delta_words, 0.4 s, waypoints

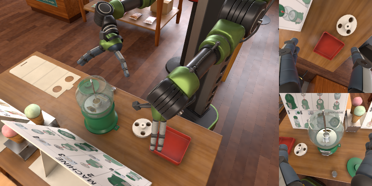R -142 496 555, -28 58 -77, -94 0 35, 126, tips 0 -100 129, 12 100 130, -12 100 130. L 60 567 348, -5 100 -4, 8 4 100, 126, tips 0 75 145, 12 -74 147, -12 -74 147. Base. Camera 1502, 0 75 67, 100 0 0

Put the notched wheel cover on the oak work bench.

R left 23 down 59 near 58t500505502i500495503m500494504 L right 0 B500500500
